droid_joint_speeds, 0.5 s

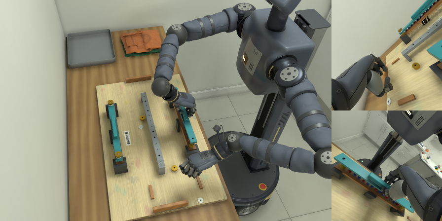R joints 86 -4 -94 64 123 -103 -114, 423 70 147, -4 -1 -100, -100 -7 4, 11, tips 15 34 124, 21 60 125, 4 60 125, -13 59 122, -27 58 110. L joints 59 84 -90 131 1 -53 85, 478 351 101, 35 14 -92, -93 -1 -36, 8, tips 18 -30 106, 18 -64 108, 7 -44 74, -10 -40 66, -21 -39 59. Torso joints 688. Base. Camera 721 911 1143, -16 -65 -75, -97 23 1

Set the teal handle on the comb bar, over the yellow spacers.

[-0.03, 0.00, -0.01, 0.00, -0.03, 0.03, 0.00, 1.00, 0.000, 0.000, 0.000, 0.000, 0.000, 0.000, 0.000, 0.000, 0.000, 0.000, 0.000, 0.000, 0.000, 0.000, 0.000, 0.00, 0.00, 0.00, 0.00, 0.00, 0.00, 0.00, 0.91, 0.000, 0.000, 0.000, 0.000, 0.000, 0.000, 0.000, 0.000, 0.000, 0.000, 0.000, 0.000, 0.000, 0.000, 0.000, 0.000, 0.000, 0.000, 0.000]
